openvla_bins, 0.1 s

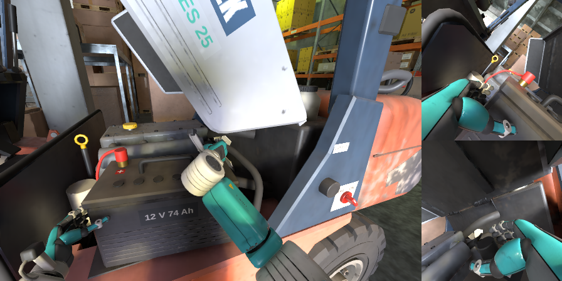R -6 11 459, -43 -13 89, 89 -26 38, 46, tips 10 3 82, 13 59 83, 3 58 83, -8 59 80, -18 58 72. L -225 142 328, 47 -38 80, 88 15 -45, 56, tips 10 2 83, 14 -64 83, 2 -63 83, -8 -63 81, -19 -64 70. Head -20 20. Camera 393, 0 -94 -35

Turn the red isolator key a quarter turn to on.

129 129 127 128 129 128 184 128 128 128 128 128 128 128 128 128 128 128 128 128 128 128 126 129 125 128 128 128 223 128 128 128 128 128 128 128 128 128 128 128 128 128 128 128 128 128
